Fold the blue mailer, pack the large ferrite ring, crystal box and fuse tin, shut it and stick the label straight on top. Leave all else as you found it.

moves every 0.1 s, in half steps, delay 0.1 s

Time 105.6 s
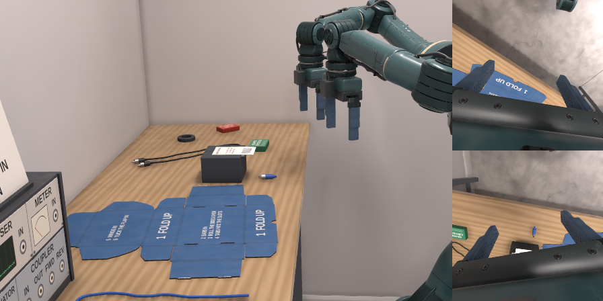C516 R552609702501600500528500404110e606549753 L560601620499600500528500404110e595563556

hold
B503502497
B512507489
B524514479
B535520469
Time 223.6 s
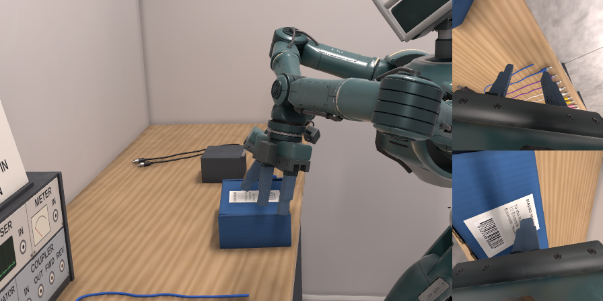C516 R501628609444583501417444500000e535559680 L517615543479597485556500417050e563556485

R482530499
R492520501
hold
hold
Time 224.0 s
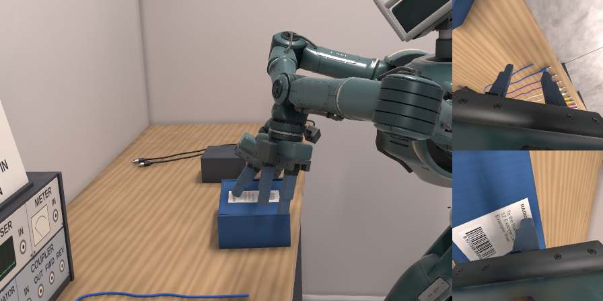C516 R499631609443582500418443500000e534562680 L517615543478597485556500417050e563556485

R512486500500500498513
R527460502500500498527
R537442519499500496500
R545442544501500492533e533460550
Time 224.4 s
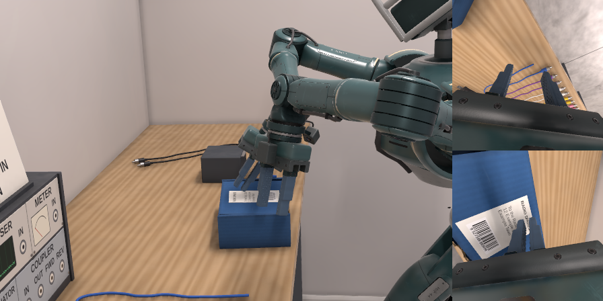C516 R504624611445583500417445501017e537557683 L516615543479597485556500417050e563556485

R550450582502500486500e551468586
R555456615501500480526e572486621
R555462633499500476500e592504634
R554466638501500476516
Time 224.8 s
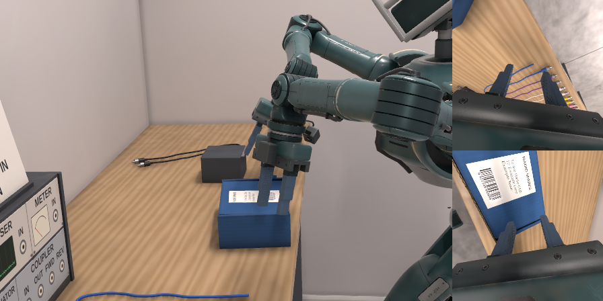C516 R516613637458591500409458501056e552554707 L516615543479597485556500417050e563556485

R548470620501500478500
R538478596501500482500
R522488553501500490500
R507496517501500496500
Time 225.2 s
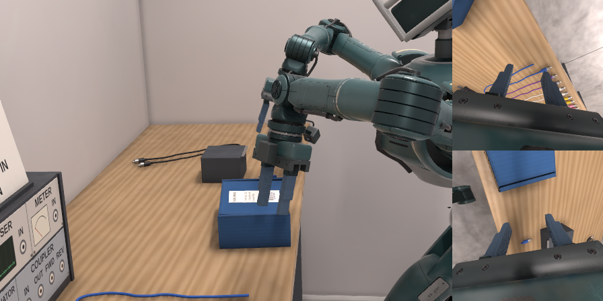C516 R523609653468595500405468500060e569560724 L517615543479597485556500417050e563556485

R500500502
hold
hold
hold
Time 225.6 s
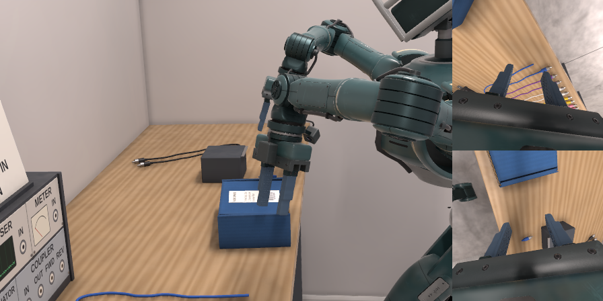C516 R523609654468595500405468500060e569559723 L516615543479597485556500417050e563556485

hold
hold
hold
hold
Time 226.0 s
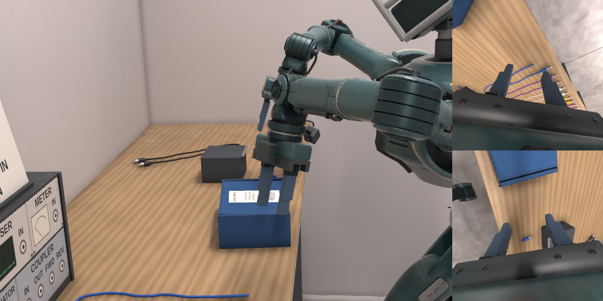C516 R523609654468595501405468500060e569559723 L516615543479597485556500417050e563556485

hold
hold
hold
hold
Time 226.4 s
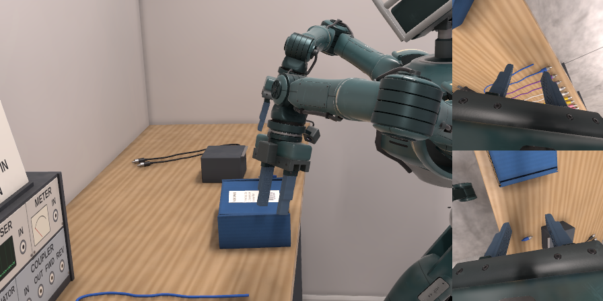C516 R523609654468595501405468500060e569559723 L516615543479597485556500417050e563556485

done
